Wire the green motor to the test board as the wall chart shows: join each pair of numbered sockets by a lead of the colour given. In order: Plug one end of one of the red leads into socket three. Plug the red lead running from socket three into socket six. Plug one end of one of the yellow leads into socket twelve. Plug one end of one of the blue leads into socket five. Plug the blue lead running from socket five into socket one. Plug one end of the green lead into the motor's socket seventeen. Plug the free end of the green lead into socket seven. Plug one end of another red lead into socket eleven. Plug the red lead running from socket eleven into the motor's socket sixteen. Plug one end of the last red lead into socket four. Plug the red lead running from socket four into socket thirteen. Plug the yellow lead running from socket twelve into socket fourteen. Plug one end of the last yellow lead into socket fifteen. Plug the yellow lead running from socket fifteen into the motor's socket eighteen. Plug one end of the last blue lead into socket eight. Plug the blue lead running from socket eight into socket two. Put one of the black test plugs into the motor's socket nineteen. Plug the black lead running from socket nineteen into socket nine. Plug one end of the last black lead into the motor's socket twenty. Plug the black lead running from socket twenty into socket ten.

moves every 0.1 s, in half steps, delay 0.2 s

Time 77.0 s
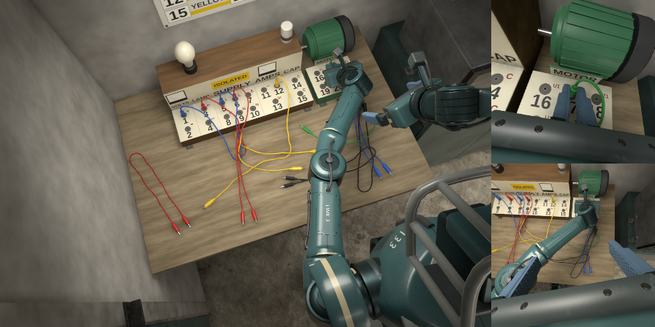C570 R562697358476584549584493553110e650653333 L545780436477567570595501530011e530730329

L499502498503502501500
L500498500500500500500
hold
hold
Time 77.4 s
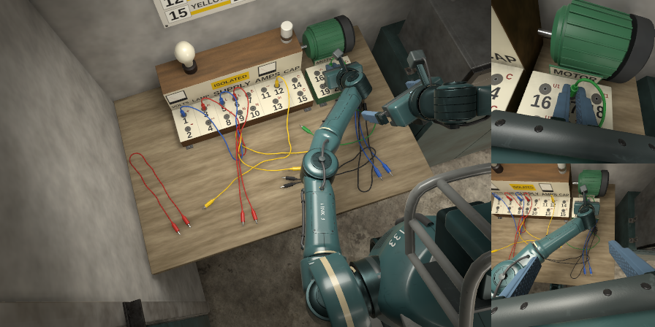C570 R561698359476584549584493553110e650653333 L545780436477564573596500529011e525730330

hold
L500500500500500500510
L503502501500500500513
hold
hold
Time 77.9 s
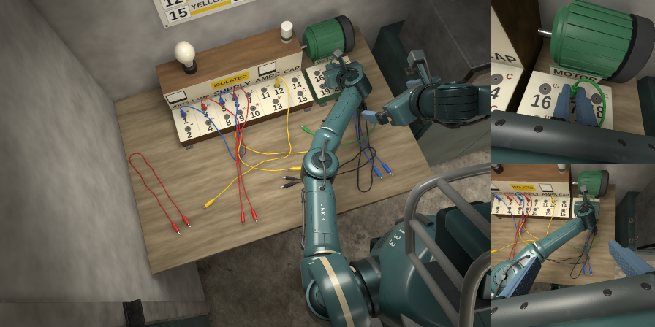C570 R561697359476584549584493553110e650653332 L545780436477565573596500530014e526730330

hold
L499500498
L502490487
L507476475
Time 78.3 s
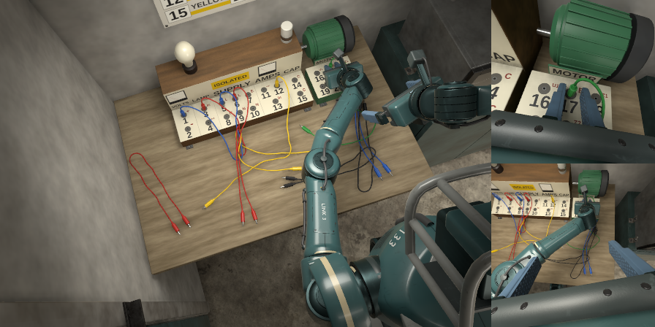C570 R561697359476584549584493553110e650653333 L545780436477565573596500530024e526730330

L512450454497500499500
L517428434495500499504
L512416421488504503500
L505422416480508509500
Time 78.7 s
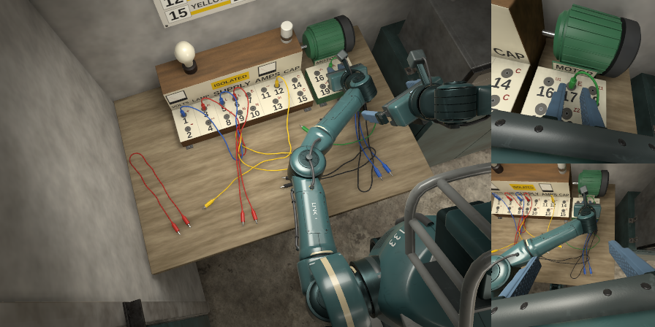C570 R561697359476584549584493553110e650653333 L547773429477565572596500530024e517726330

L492446419472522528500
Re500502500 L484474428467536547500e475446493
L477498444462546559500
L474512455458550564500
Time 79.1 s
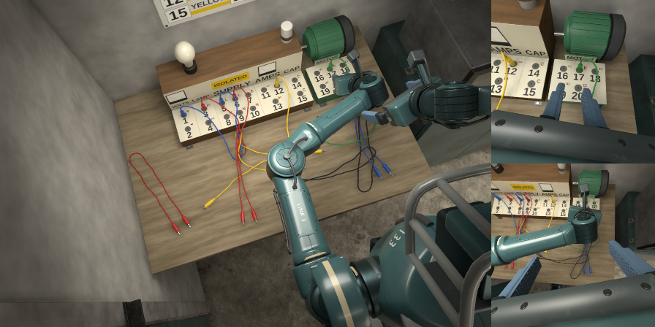C570 R561697359476584549584493553110e650653333 L548760414477571566597512522028e504715329

L474516459454554564500
L476516458452554560500
L477516460451554556500
L478516462448556553500
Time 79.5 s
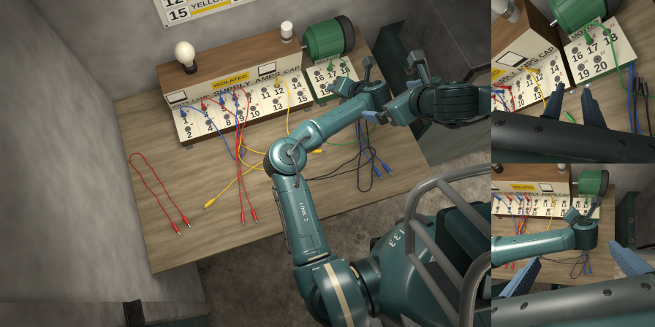C570 R562697359476584549584493553110e650653333 L542761402463577553578556473028e504707328

L478518466444556551500
L480520470442556547500
L483526471440556544500
L487530473438556541500
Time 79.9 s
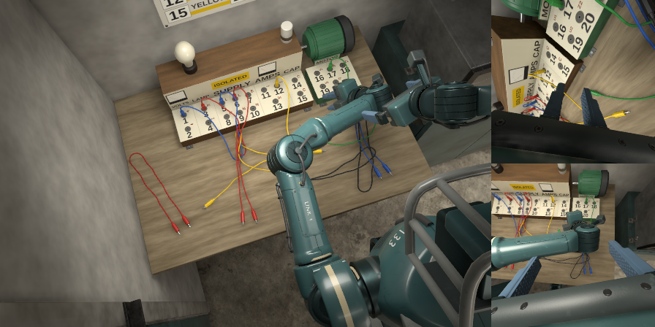C570 R561697359476584549584493553110e650653333 L538765395452578539534558426028e507704328

L486536476436556537500
L487544478437554532500
L490560478453540523500
L492572479471524514500
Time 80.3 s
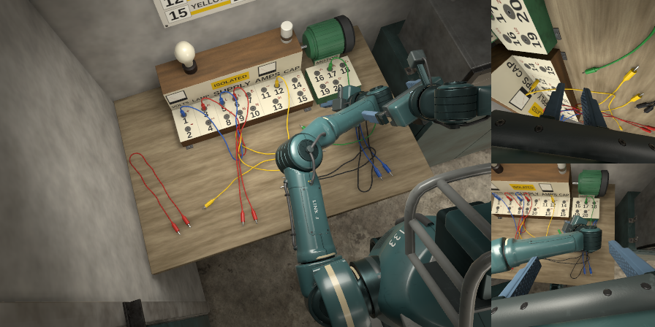C570 R562697359476584549584493553110e650653333 L535772389442578525486521403028e512705330

L495564487487510505500
L497542495
L499520498500500500500
hold
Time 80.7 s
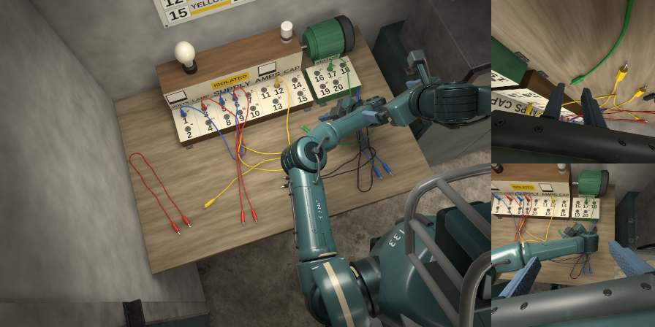C570 R561697359476584549584493553110e650653333 L533785386439577519470500404028e515712331

hold
hold
L493498492499520498500
L487498485499540498500
L484498480502546499500
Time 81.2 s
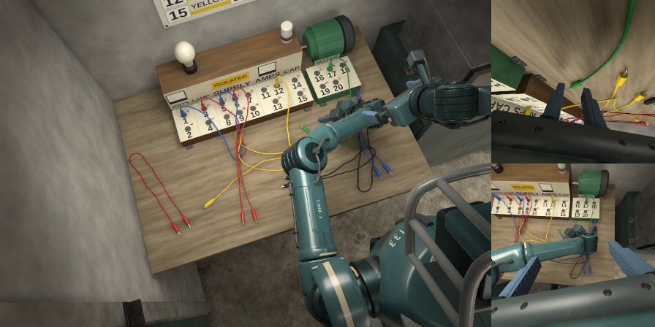C570 R561697359476584549584493553110e650653333 L533786386438576519470500405028e515713331

L487498482500540500500
L494498490500524500500
L498500497
hold
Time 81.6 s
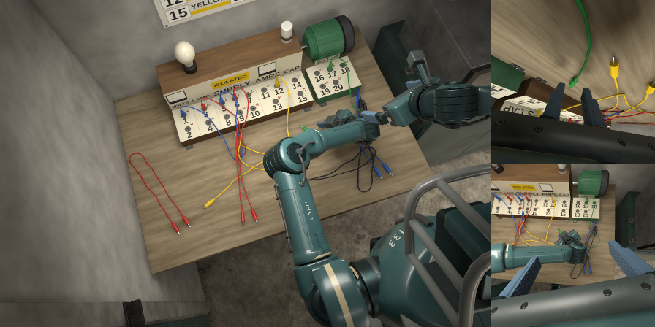C570 R561697359476584549584493553110e650653333 L530786382447577536444500417028e504707328

hold
L487514510498504501500
L474528520498508501500
L471536522500510500500
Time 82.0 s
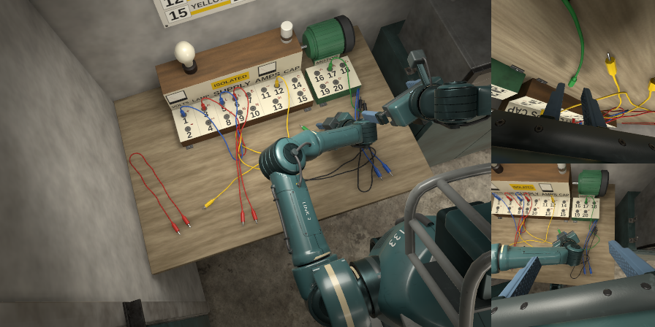C570 R562697359476584549584493553110e650653333 L530786382448577538441500419028e503707328

L478534518500508500500
L487526510
L496514505
L498506501
